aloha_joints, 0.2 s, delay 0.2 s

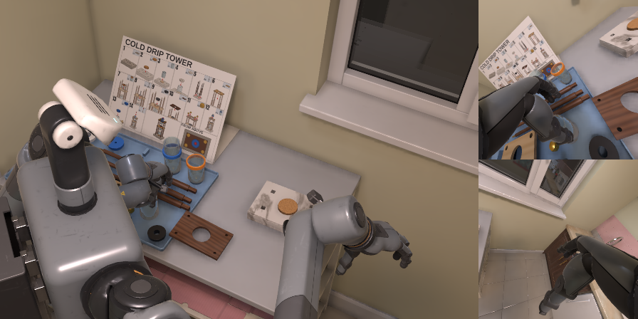R joints 79 94 -65 133 75 -69 64, 542 -224 1278, 0 0 -100, 100 0 0, 96, tips 17 -13 122, 29 106 123, 6 107 125, -18 107 121. L joints -40 13 -1 123 -15 -58 52, 313 419 890, 0 1 -100, -69 -72 -1, 72, tips 16 -3 124, 28 -91 125, 6 -91 125, -13 -41 67. Torso joints 809. Base. Camera -14 -780 2315, 30 62 -72, 91 -40 3
[-0.700, 0.220, -0.012, 2.146, -0.270, -1.009, 0.907, 0.75, 0.016, -0.003, 0.124, 0.028, -0.091, 0.125, 0.006, -0.091, 0.125, -0.013, -0.041, 0.067, 1.379, 1.642, -1.138, 2.313, 1.303, -1.201, 1.112, 1.00, 0.017, -0.013, 0.122, 0.029, 0.106, 0.123, 0.006, 0.107, 0.125, -0.018, 0.107, 0.121, 0.809, 0.000, 0.000, 0.000]

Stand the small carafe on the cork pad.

[-0.725, 0.221, -0.009, 2.173, -0.321, -1.081, 1.048, 0.75, 0.016, -0.002, 0.124, 0.028, -0.091, 0.125, 0.006, -0.092, 0.125, -0.013, -0.041, 0.067, 1.380, 1.642, -1.137, 2.313, 1.304, -1.202, 1.113, 1.00, 0.017, -0.013, 0.122, 0.029, 0.106, 0.124, 0.006, 0.107, 0.125, -0.018, 0.107, 0.121, 0.809, 0.000, 0.000, 0.000]
